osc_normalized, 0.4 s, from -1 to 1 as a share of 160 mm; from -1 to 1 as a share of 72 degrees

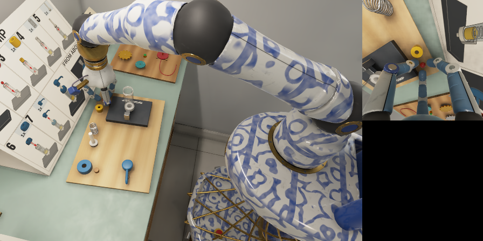R 640 6 28, 0 0 -100, 72 -69 0, 21, tips 0 -18 147, 16 9 147, -16 9 147. Base. Camera 310 412 653, 10 -56 -82, -93 -33 12

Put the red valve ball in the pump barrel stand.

[0.002, 0.000, -0.029, 0.000, 0.000, 0.000, 1.00, 0.000, 0.017, -0.005, -0.016, -0.012, -0.005, 0.016, -0.007, -0.005, 0.000, 0.000, 0.000]
